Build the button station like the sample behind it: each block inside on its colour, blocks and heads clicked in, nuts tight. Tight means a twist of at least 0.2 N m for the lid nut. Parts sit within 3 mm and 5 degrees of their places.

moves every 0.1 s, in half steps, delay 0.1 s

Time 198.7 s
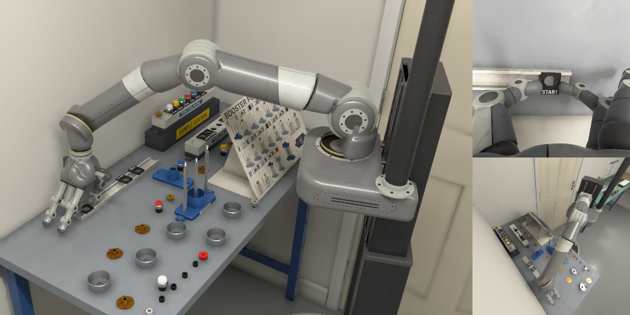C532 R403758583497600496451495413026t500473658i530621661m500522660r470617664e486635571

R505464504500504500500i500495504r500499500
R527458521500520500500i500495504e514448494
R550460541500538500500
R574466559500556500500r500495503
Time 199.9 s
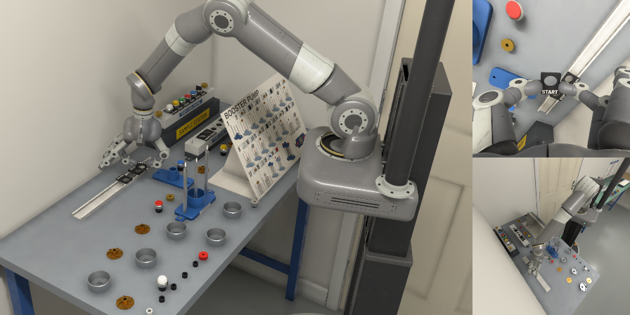C532 R443738618494600501400494507026t500473658i530613667m500522660r470611667e503600574

R578474591499574497500
R578474593501574498500
R573472594500574500500
R570472597500574500500
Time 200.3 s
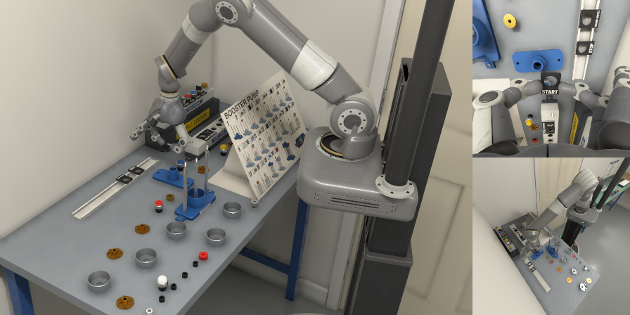C532 R461732638496600503421495560026t500473658i530613667m500522660r470611667e507595578

R568478599501572498500e493514523
R565498602501572498500e482532532
R560516602500574500500e478546545
R562530605500574500500
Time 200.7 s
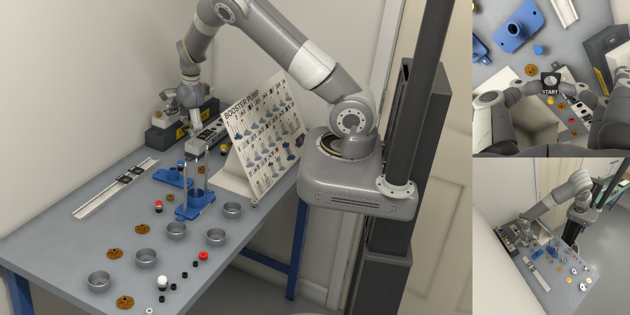C532 R476728660498600505466495594026t500473658i530613667m500522660r470611667e506598584

R560532604500572500500
R553532598502568501500
R547530590502560501500
R540528575502550501500
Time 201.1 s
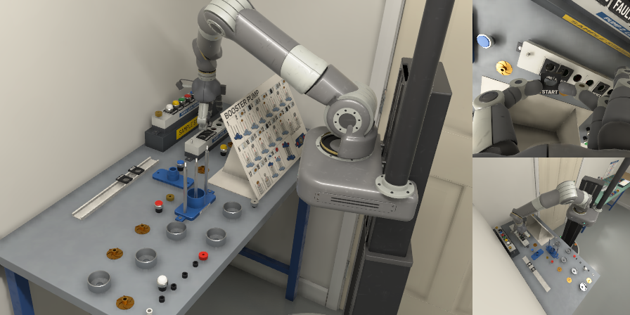C532 R489735682501600504520496598026t500473658i530613667m500522660r470611667e502612598

R530526558502540501500
R517524533502522501500
R507522513502508501500
R501514504502502501500
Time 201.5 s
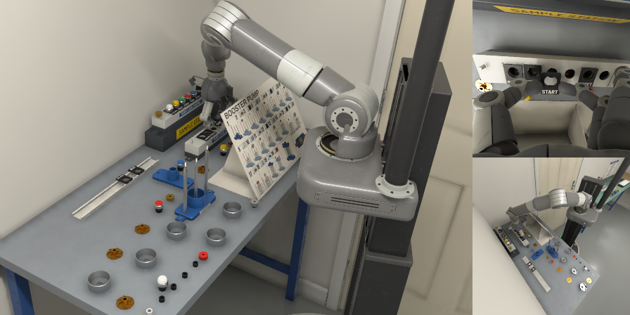C532 R495741695502600504549496587026t500473658i530613667m500522660r470611667e501622607

R501508503
R502504501500500500500
hold
hold
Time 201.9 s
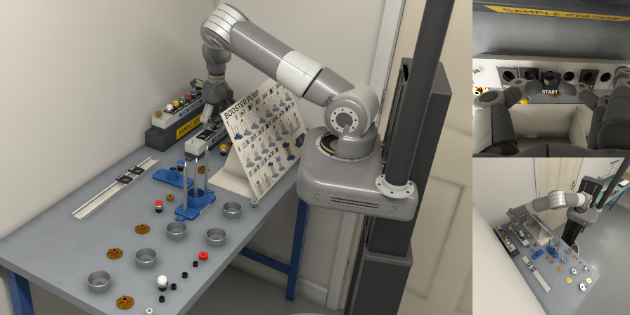C532 R496743696502600504550495587026t500473658i530613667m500522660r470611667e501623608

R498504499
R498508499
R498512499
R500510500
